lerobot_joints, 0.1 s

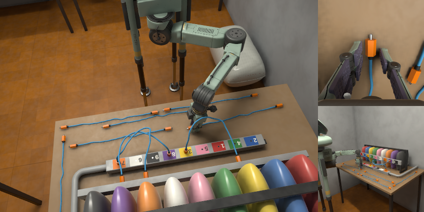R joints -69 92 87 112 -96 -88 41, 676 75 21, 1 -10 -100, -100 -9 0, 30. Torso joints 600. Base. Camera 1200 -120 1078, -53 4 -85, 16 99 -5
{"j1.pos": -68.6, "j2.pos": 91.7, "j3.pos": 87.0, "j4.pos": 112.2, "j5.pos": -96.5, "j6.pos": -87.9, "j7.pos": 40.8, "grip.pos": 25, "t1.pos": 599.7, "forward.pos": 0.0, "left.pos": 0.0, "turn_left.pos": 0.0}

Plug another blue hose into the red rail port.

{"j1.pos": -68.7, "j2.pos": 91.7, "j3.pos": 87.0, "j4.pos": 112.3, "j5.pos": -96.5, "j6.pos": -88.0, "j7.pos": 40.8, "grip.pos": 0, "t1.pos": 599.6, "forward.pos": 0.0, "left.pos": 0.0, "turn_left.pos": 0.0}
